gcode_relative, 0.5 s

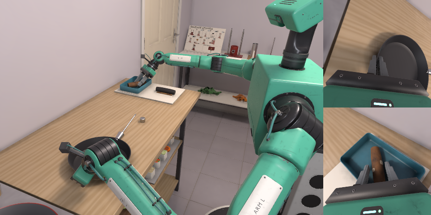R 759 -506 39, 54 45 -72, 64 -77 0, 44. L 684 328 30, 58 -34 -74, -16 -94 30, 6. Base. Camera 313 868 588, 18 -88 -45, -97 -23 5

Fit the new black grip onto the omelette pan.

T1 G91 G1 X-38.5 Y5.2 Z44.5 A0.2 B-0.6 C-8.1 S47.1
T2 G91 G1 X0.0 Y0.0 Z0.0 A0.0 B0.0 C0.0 S0.0
